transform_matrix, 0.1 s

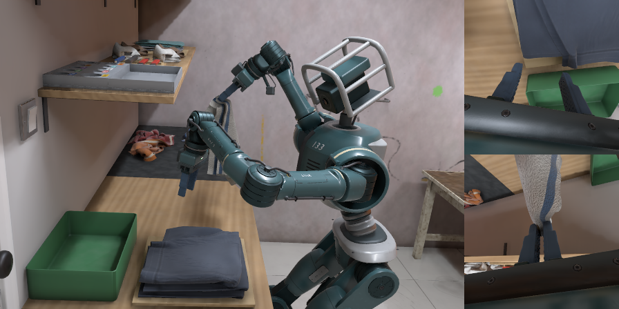R 411 -75 1257, 65 -27 -71, 23 96 -15, 7. L 513 114 1009, 17 0 -98, 34 94 6, 55. Base. Camera 471 1323 1516, -7 -95 -31, -100 5 6
right matrix: -0.721 0.232 0.653 0.411 0.067 0.961 -0.267 -0.075 -0.689 -0.149 -0.709 1.257; gripper: 0.007
left matrix: -0.923 0.343 0.174 0.513 0.348 0.937 0.001 0.114 -0.163 0.062 -0.985 1.009; gripper: 0.055
base: 0.000 0.000 0.000

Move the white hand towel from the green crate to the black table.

right matrix: -0.721 0.233 0.652 0.411 0.068 0.961 -0.268 -0.075 -0.689 -0.149 -0.709 1.257; gripper: 0.006
left matrix: -0.923 0.343 0.174 0.513 0.349 0.937 0.002 0.114 -0.162 0.062 -0.985 1.009
base: 0.000 -0.020 0.000
